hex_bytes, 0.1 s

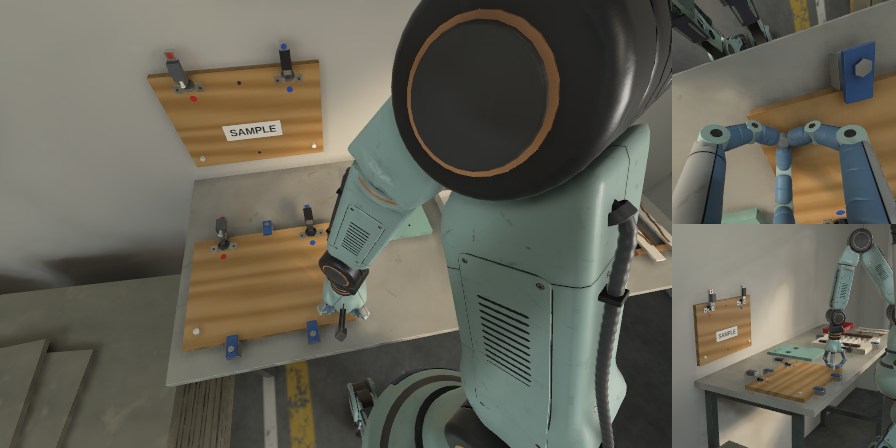R 18 659 208, -1 100 1, -81 -1 59, 10, tips 0 -14 132, 11 6 131, -11 6 131. Base. Camera 679, 0 83 56, 100 0 0

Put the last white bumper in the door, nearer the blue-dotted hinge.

800800800800800800FFF800800800800800800800800800800800800
